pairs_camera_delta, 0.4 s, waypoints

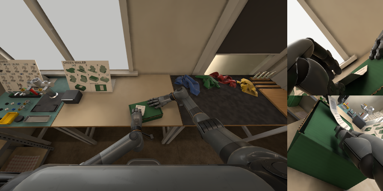R 133 96 823, -25 60 76, -97 -11 -24, 28, tips 58 103 74, 33 142 98, 6 153 101, -22 144 98. L -37 132 695, -7 -10 99, 5 99 11, 15, tips 16 -30 123, 25 -62 124, 6 -62 125, -14 -62 121. Base. Head 0 52. Camera 1548, 0 -62 -79

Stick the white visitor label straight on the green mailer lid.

R: position x=+2 y=+3 z=+3 rotation rx=-0.2 ry=+1.0 rz=-0.6 grip=-2 thumb thumb_x=+0 thumb_y=+0 thumb_z=+0 index index_x=+0 index_y=-1 index_z=+0 middle middle_x=+0 middle_y=-5 middle_z=+4 ring ring_x=+0 ring_y=-1 ring_z=+0 | L: position x=-19 y=-1 z=+21 rotation rx=-5.0 ry=+1.9 rz=+2.0 grip=-1 thumb thumb_x=+0 thumb_y=-1 thumb_z=+0 index index_x=+0 index_y=+0 index_z=+0 middle middle_x=+0 middle_y=+1 middle_z=+0 ring ring_x=+0 ring_y=+0 ring_z=+0 | base forward=+0 left=+0 turn_left=+0.0 | head pan=-0.1 tilt=+0.0
